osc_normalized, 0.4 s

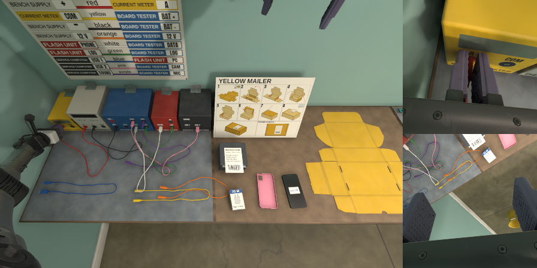R 613 25 643, 0 0 -100, 0 -100 0, 94. L 328 848 63, 77 37 -53, 43 -90 0, 9. Base. Camera 219 28 823, 43 21 -88, 43 -90 0

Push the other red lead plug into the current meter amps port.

[0.000, 0.000, 0.000, 0.000, 0.000, 0.000, -1.00, -0.002, 0.001, 0.002, 0.004, -0.002, 0.004, 0.57, 0.000, 0.000, 0.000]
